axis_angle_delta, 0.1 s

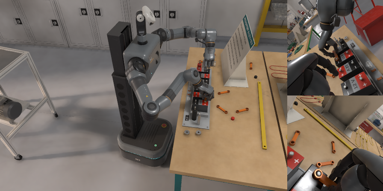R 510 -92 115, 0 0 -100, 99 15 0, 9, tips 16 32 124, 24 57 125, 6 58 125, -14 42 57. L 460 120 202, 0 -1 -100, -29 96 0, 37, tips 17 -9 124, 27 -83 125, 6 -44 75, -13 -40 66. Base. Camera 624 -1269 1229, -31 66 -68, 93 37 -7

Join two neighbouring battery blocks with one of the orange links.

right position: 0.0 0.0 0.0; rotation: -0.61 0.76 0.21 0.1; gripper: 1.2; thumb: 0.0 -0.2 0.0; index: 0.0 0.2 0.0; middle: 0.0 0.2 0.0; ring: 0.0 -0.1 0.0
left position: 0.0 0.0 0.0; gripper: 3.7; thumb: 0.0 0.0 0.0; index: 0.0 0.0 0.0; middle: 0.0 0.0 0.0; ring: 0.0 0.0 0.0
base: 0.0 0.0 0.0
